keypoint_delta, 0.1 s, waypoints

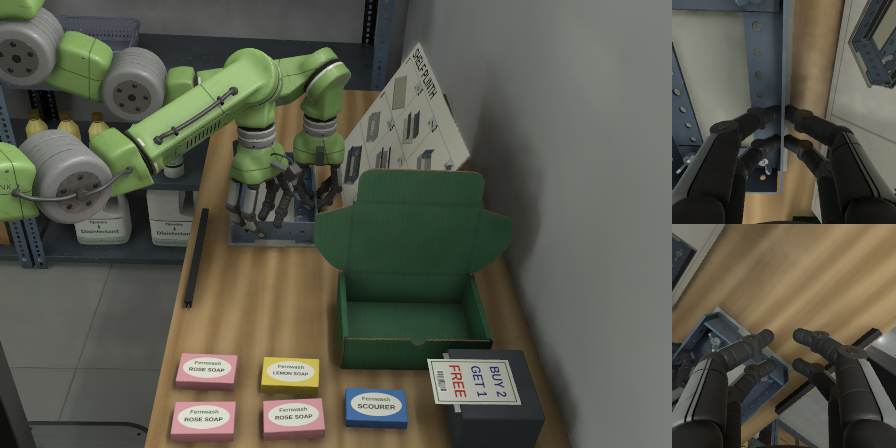R -80 702 910, 6 99 -8, -66 -2 -75, 19, tips 18 -18 147, 18 17 147, -18 17 147, -18 -17 146. L 10 752 1056, 0 100 0, 100 0 7, 0, tips 19 5 146, 18 -9 146, -18 -9 146, -18 6 146. Base. Camera 791, 4 61 79, 100 -6 0

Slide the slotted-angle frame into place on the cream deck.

R500500500503500503497500497t500500500i500500500m500500500r500500500 L488498512498500500498500500t500473482i500537475m500537474r500463472 B500500500
